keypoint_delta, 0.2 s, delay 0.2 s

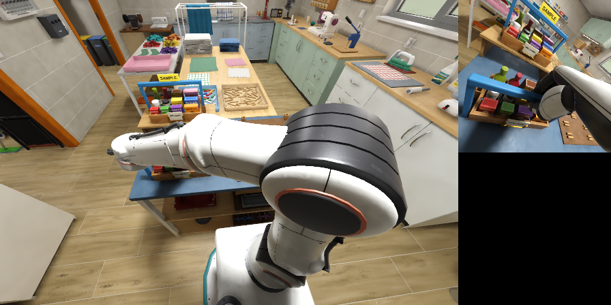R -235 532 428, 2 99 15, 18 -15 97, 0, tips 22 61 174, 33 74 178, 8 73 175, -14 61 79, -31 60 72. Base. Camera 686, 0 76 65, 100 0 0

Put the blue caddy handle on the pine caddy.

R501499492500501498499501498t500497500i500502500m500503500r500500500l501499501 B500500500
